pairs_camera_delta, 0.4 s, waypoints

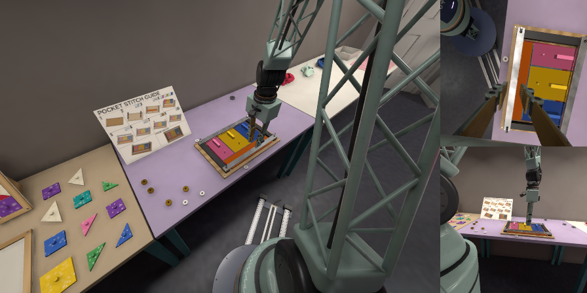R 177 -32 820, 0 67 74, -62 -58 53, 38. Base. Head -13 48. Camera 705, 0 -67 -74

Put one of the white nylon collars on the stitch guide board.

position x=+0 y=+1 z=+1 rotation rx=-0.1 ry=+0.2 rz=+0.2 | base forward=-12 left=+11 turn_left=+0.0
